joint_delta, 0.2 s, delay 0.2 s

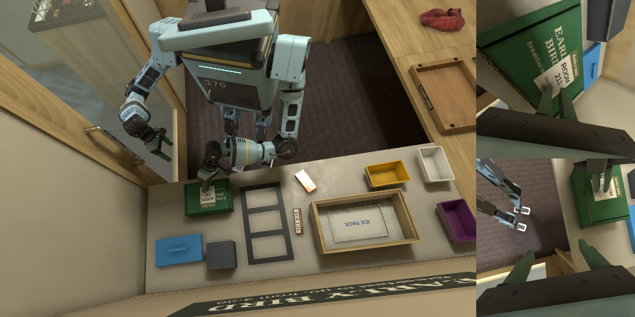R joints 37 46 -25 121 73 -96 110, 381 -222 174, 6 40 -92, 88 41 23, 86. L joints 50 11 -64 100 8 -83 -35, 488 -13 103, 63 -13 -77, 75 -16 64, 14. Torso joints 506. Base. Camera 696 366 1182, -33 -24 -91, -31 94 -13

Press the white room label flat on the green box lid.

R501500500500500499500500 L520506519484527509480502 B500500500
